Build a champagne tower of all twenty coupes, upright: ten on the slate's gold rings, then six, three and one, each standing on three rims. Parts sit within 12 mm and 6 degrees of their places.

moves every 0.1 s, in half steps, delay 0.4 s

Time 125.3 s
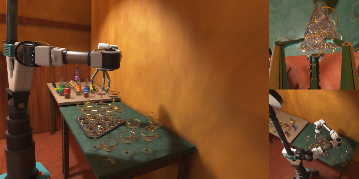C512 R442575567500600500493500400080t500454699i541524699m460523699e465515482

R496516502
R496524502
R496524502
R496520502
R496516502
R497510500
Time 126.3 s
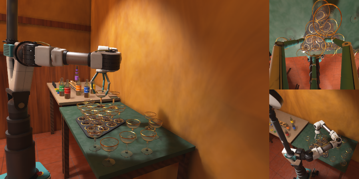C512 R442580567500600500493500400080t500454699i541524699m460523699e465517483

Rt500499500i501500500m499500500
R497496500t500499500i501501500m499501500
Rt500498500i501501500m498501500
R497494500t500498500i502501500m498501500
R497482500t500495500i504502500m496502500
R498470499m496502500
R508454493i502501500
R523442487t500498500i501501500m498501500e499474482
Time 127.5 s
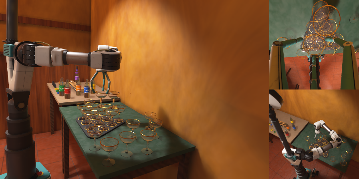C512 R442576567500600500493500400093t500447699i546527699m455526699e465515482

R622490436501496498500
R628504436
R631518436500496497500
R632530434500496497500e490506448
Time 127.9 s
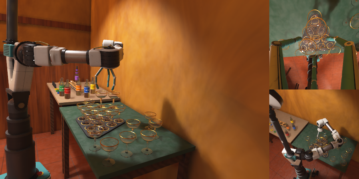C512 R455567561499600500493500400104t500441699i551529699m450529699e465512473

R631538436498496499500
R629544434500496497500
R629546434500496497500
R629548434501496498500
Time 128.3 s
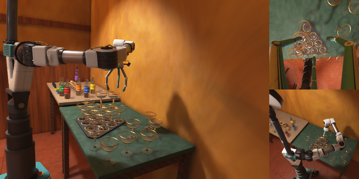C512 R476568551500600500495500400104t500441699i551529699m450529699e463513463

R629550434501496498500
R628550436501496498500
R628552436500496497500
R625554436500496497500
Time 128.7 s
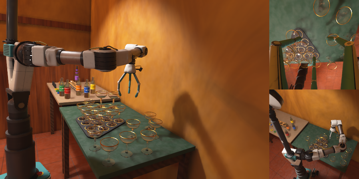C512 R497576540500600500498500400104t500441699i551529699m450529699e462515459

R617556440500496497500
R606558447500496497500
R586560456
R562562467
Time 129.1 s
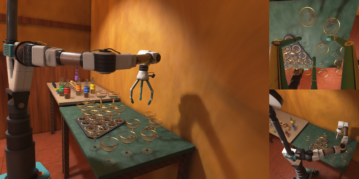C512 R518584530499600500500500400104t500441699i551529699m450529699e463517461

R535554479
R516542490
R504524495
R498510499
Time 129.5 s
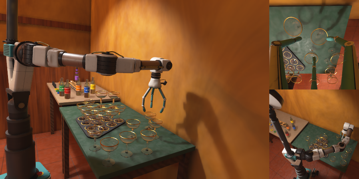C512 R535594522499600500502500400104t500441699i551529699m450529699e464521468

hold
hold
hold
hold
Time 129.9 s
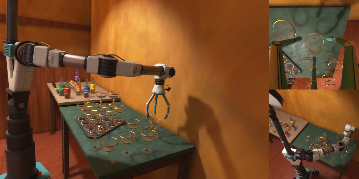C512 R539601520500600500502500400104t500441699i551529699m450529699e464523469

hold
R494496501
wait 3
R496506499
R496518499
R496536499
R496548499
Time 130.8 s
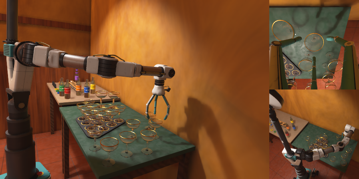C512 R539601520500600500502500400104t500441699i551529699m450529699e464523469

R496544499
R496532499t500504500i497498500m503499500
R496516502t500509500i493496500m507496500
R496508502t500513500i489494500m511494500
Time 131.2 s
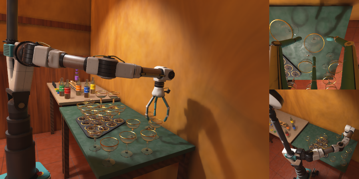C512 R539606520500600500502500400104t500441699i551529699m450529699e464525469

Rt500511500i490494500m510494500
Rt500505500
Rt500508499i489493499m510494499
Rt500512499i484489498m515491498
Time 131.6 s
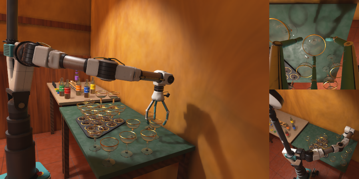C512 R539611520500600500502500400088t500450699i544526699m456526699e464527470

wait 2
R496486499m514493498
R494470501
R486442502
R475416506
R460390509
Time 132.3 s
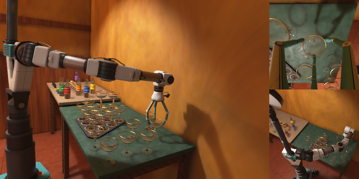C512 R539611520500600500502500400081t500453699i542525699m460523699e464527470

R448378514e496454466
R437378518e495454465
R430388521
R420400523
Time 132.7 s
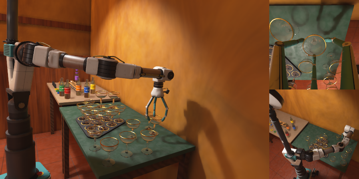C512 R536601521500600500502500400081t500453699i542525699m460523699e464523466

R412412527
R398420531
R386430534
R373440537
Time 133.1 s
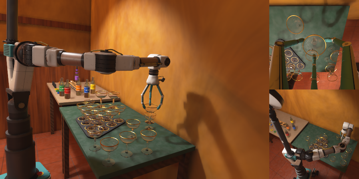C512 R526583524501600500502500400081t500453699i542525699m460523699e463516460

R366448539
R362458541
R358466543
R358472543
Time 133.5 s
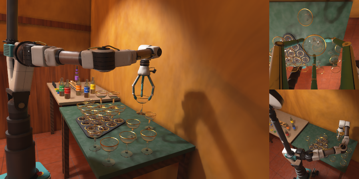C512 R509572530501600500502500400081t500453699i542525699m460523699e461513455

R357478542e503494510
R355488543e505494517
R358498543e505494519
R365510541i485488498
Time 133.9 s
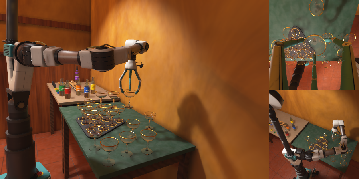C512 R488566536501600500502500400081t500453699i542525699m460523699e461513453

R380518535
R408532526
R437540518
R464540510
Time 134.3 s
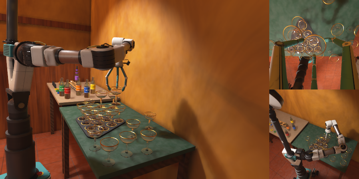C512 R466566543501600500502500400081t500453699i542524699m460523699e462512456

R482532503
R492520501
hold
hold
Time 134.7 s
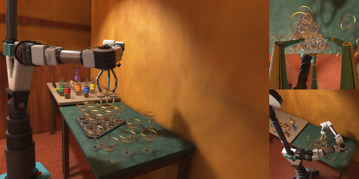C512 R454571547501600500502500400081t500453699i542524699m461523699e462513460

hold
hold
R497506500
R496516502
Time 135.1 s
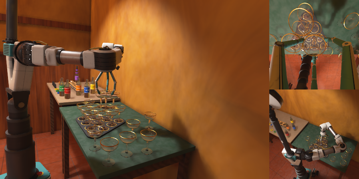C512 R453574547500600500502500400081t500453699i542524699m461523699e462514460

R494524501
R494526501i484490497
R496522499
R496516499
R497508500
hold
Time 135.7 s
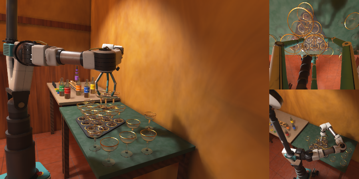C512 R453577547500600500502500400081t500453699i542524699m461523699e462515459

R497500500
hold
hold
R497498500t500506499i492495499m506496499
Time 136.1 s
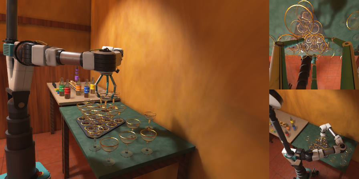C512 R453580547500600500502500400081t500453699i542524699m461523699e462516459

Rt500501500i500500501m500500501
R497496500t500499500i501500500m499501500
Rt500498500i501501500m499501500
Rt500498500i501501500m499501500
R497494500t500497500i502501500m498501500
R497484500t500496500i503501500m497502500
R496472502i502501500m496502500
R492452507
R485438516t500498500i501501500m497501500
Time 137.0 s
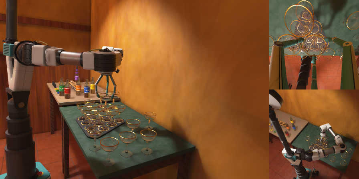C512 R453580547500600500502500400087t500450699i544526699m458525700e462516459

R470430538t500494500i504503500m494503500
R455436559e512474571
R441452583e514478598
R429470599497502500500i501500500e511478614
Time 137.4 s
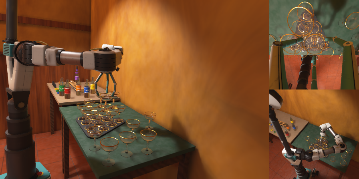C512 R453574548500600501502501400094t500447699i546527699m454527700e463515461

R420486610500504500500
R416498615500504500500
R415510616500506500500
R415520616
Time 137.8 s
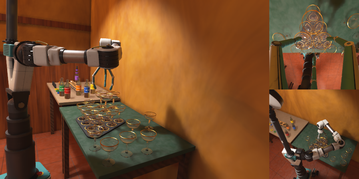C512 R445566559500600500502500400104t500441699i550529699m449529700e465511475

R416528615500506500500
R419536612
R422546604503504500500
R429556595503504500500
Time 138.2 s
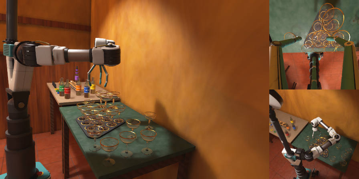C512 R432567578500600499499499400104t500441699i550529699m449529700e464510497

R439566579
R449576570500504500500
R454588561500504500500
R459598554502504501500
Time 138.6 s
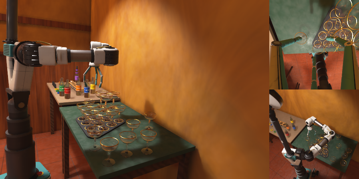C512 R420574595500600499497499400104t500441699i550529699m449529700e459513516

R465596544503504500500
R473584534
R483564522
R488544511
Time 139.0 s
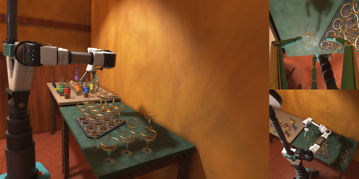C512 R413588605500600499494499400104t500441699i550529699m449529700e454519527

R493524505
hold
hold
hold
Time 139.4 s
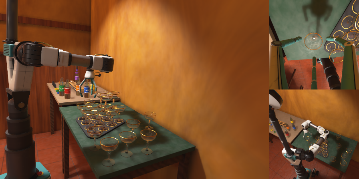C512 R410600610500600500493500400104t500441699i550529699m449529700e451525531

hold
hold
R498498499
R500500500
hold
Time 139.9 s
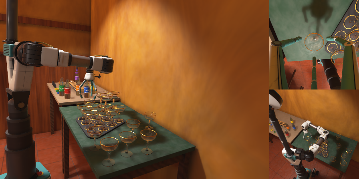C512 R410601610500600500493500400104t500441699i550529699m449529700e451526531

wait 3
R498508499
R497522500e500506500
R497540500
R497550500
R496544499
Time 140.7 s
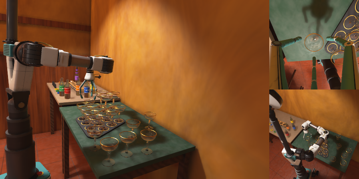C512 R410601610500600500493500400104t500441699i550529699m449529700e451526531

R496532499t500504501i497499500m502499500
R496518499t500509501i493496500m507496500
R498510499t500513500i489494500m510494500
Rt500511500i490494500m510494500
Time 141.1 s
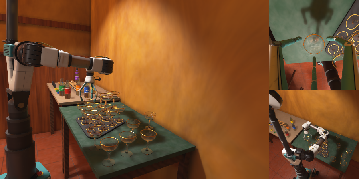C512 R410608610500600500493500400104t500441699i550529699m449529700e451529531

Rt500503500i496497500m504497500
R497500500t500506499i492495499m508495499
Rt500511498i486491498m514492498
Rt500512498i485491498m516491498
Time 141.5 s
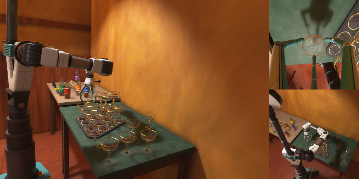C512 R410611610500600500493500400084t500452700i542524699m457525700e451530531

hold
R498496499
R498488499
R497474498
R499450492
R501424483
R504398470
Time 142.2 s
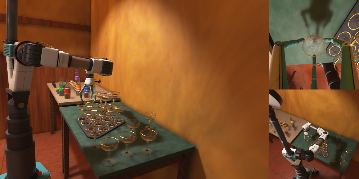C512 R410611610500600500493500400081t500454699i540524699m459524699e451530531

R507382459
R506374448
R508372442
R508372435
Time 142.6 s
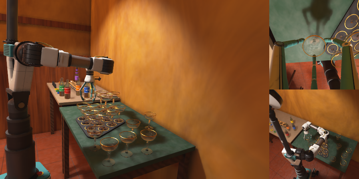C512 R411601608500600501493501400081t500454699i540524699m459524699e453525529

R511378429
R512394420
R514414412
R518440397
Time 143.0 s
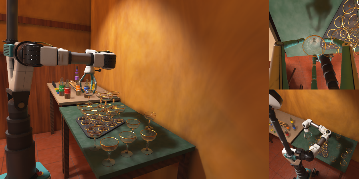C512 R412582599500600501493501400081t500454699i540524699m459524699e457516522

R519464387
R520490388
R517514398e519510400
R511534425e512516420
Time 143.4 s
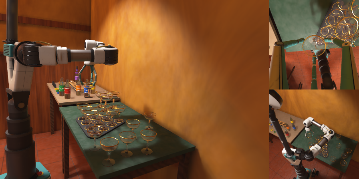C512 R415567586500600501493501400081t500454699i540524699m459524699e461510511

R506544451
R502542476
R497534490497500500500
R497520498
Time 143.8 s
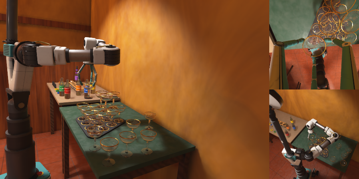C512 R418568569500600501493501400081t500454699i540524699m459524699e464511495

hold
R497502500
hold
hold
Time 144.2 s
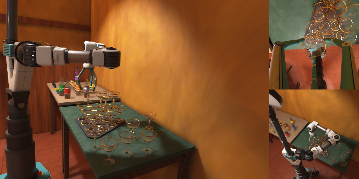C512 R419574566500600500493500400081t500454699i540524699m459524699e465513492

hold
R497506500
R498516503
R498522503
R499524502
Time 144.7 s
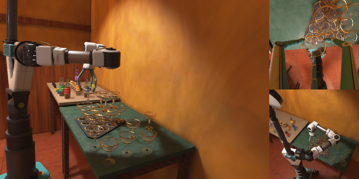C512 R419575566500600500493500400081t500454699i540524699m459524699e465514492

R497520500
R497516500t500510499i486490498m514490498
R496510499
hold
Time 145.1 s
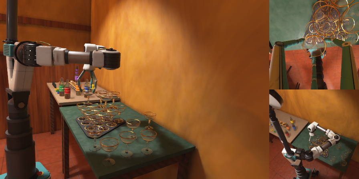C512 R419578567500600500493500400081t500454699i540524699m459524699e465515492

hold
hold
Rt500508500i489493499m511494499
R497498500t500503500i496498500m504498500
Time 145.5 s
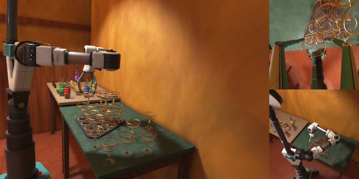C512 R419580567500600500493500400081t500453699i541523699m458524699e465516492

Rt500499500i501500500m499500500
R497496500t500499500i501501500m499501500
Rt500498500i502501500m499501500
R497494500t500498500i502501500m498501500
R497486500t500496500i503502500m496502500
R498474499i503502500m497501500
R501456493m499501500
R504444483t500498500i502501500m499501500
R512442459t500494500i505503500m496503500
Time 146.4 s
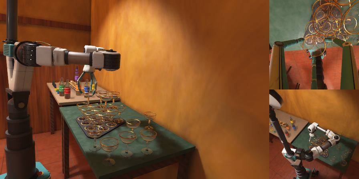C512 R419580567500600500493500400087t500450699i543525699m456525699e465516492

R520452434
R529472406
R537492386501498498500
R541510374500496500500m499500500e482504337
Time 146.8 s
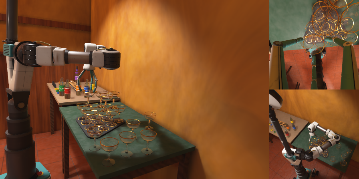C512 R419574565500600500493500400094t500447699i546527699m454527699e465513490

R542522370
R542528370498496499500
R542532370498496499500
R544536368498494499500
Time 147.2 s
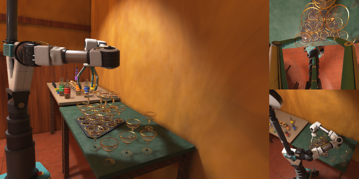C512 R425570551500600500494500400103t500442699i550529699m450529699e464513470

R544538368
R544538368498496499500
R542538370498496499500
R542538370498496499500
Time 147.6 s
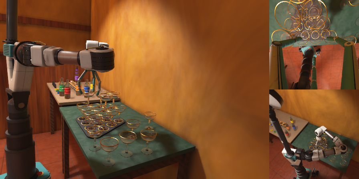C512 R432574530500600500496500400103t500442699i550529699m450529699e457515443

R542540370500496500500e372492369
R542542370500496500500e369492382
R541544374500496500500
R537546383498496499500
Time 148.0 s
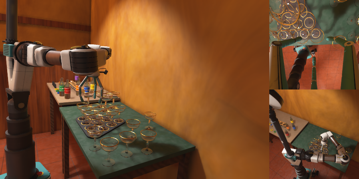C512 R439581509500600500498500400103t500442699i550529699m450529699e441514419

R533548398
R525554420
R518556443e453498475
R509550466
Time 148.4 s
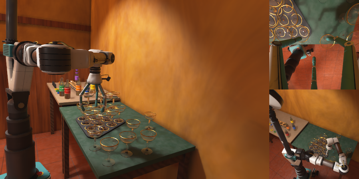C512 R447588489500600500501500400103t500442699i550529699m450529699e422513402

R502538484
R501522496
hold
hold
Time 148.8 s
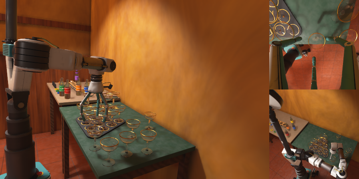C512 R451597476500600500502500400103t500442699i550529699m450529699e413512397

hold
R497498500
hold
R497500500
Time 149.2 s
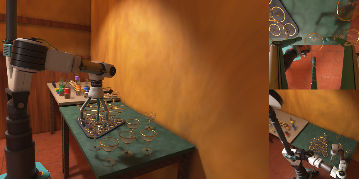C512 R451601475500600500502500400103t500442699i550529699m450529699e413512397

R497508500
R497520500
R497538500
R499548502
R497546500500498500500
R497534500t500503500i497498500m503499500
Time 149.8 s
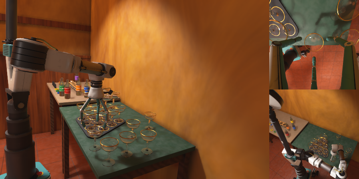C512 R451602475500600500502500400103t500442699i550529699m450529699e413512397

R497520500t500509500i493495500m507496500
Rt500513500i489494500m511494500
Rt500511500i490494500m510494500
Rt500504500
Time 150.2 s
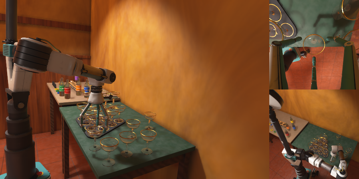C512 R451610475500600500502500400103t500442699i550529699m450529699e415512398

Rt500507499i490494499m509495499
Rt500512499i484491498m515491498
R499498502
Rt500511499i485491498
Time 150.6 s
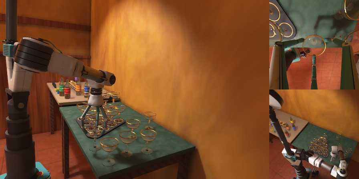C512 R451611475500600500502500400079t500454699i540524699m460523699e415512398

R499496502
R497486500
R496470502i486490498e489502494
R494442511e488508493
R492414519
R489388532
R483370543
R480362553500500500500
